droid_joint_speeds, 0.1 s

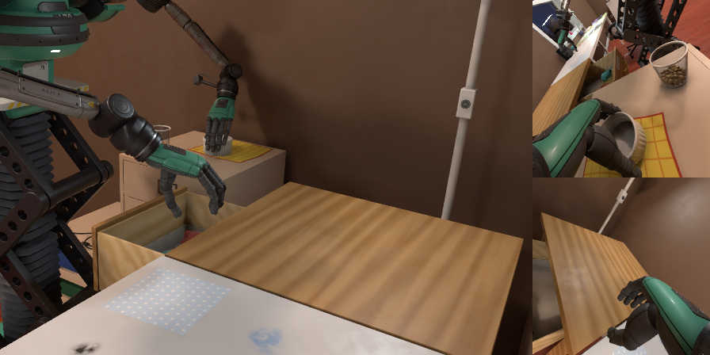R joints 69 60 -96 112 24 -31 57, 486 -137 281, 18 10 -98, 85 48 20, 49, tips 15 15 124, 21 79 125, 4 79 125, -13 80 122, -28 82 109. L joints 91 95 -134 79 144 -61 -128, 236 517 208, -1 0 -100, -15 99 0, 96, tips 15 10 124, 21 -104 125, 4 -105 125, -12 -104 122, -28 -103 103. Torso joints 301. Base. Camera 892 -984 670, -29 90 -33, 94 33 7

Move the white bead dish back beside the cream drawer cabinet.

[0.00, 0.00, 0.00, 0.00, 0.00, 0.00, 0.00, 0.48, 0.000, 0.000, 0.000, 0.000, 0.000, 0.000, 0.000, 0.000, 0.000, 0.000, 0.000, 0.000, 0.000, 0.000, 0.000, 0.00, 0.00, 0.00, 0.00, 0.00, 0.00, 0.00, 0.01, 0.000, 0.020, -0.008, 0.000, 0.000, 0.000, 0.000, 0.010, 0.000, 0.000, 0.024, 0.000, 0.001, 0.027, 0.016, 0.000, 0.000, 0.000, 0.00]
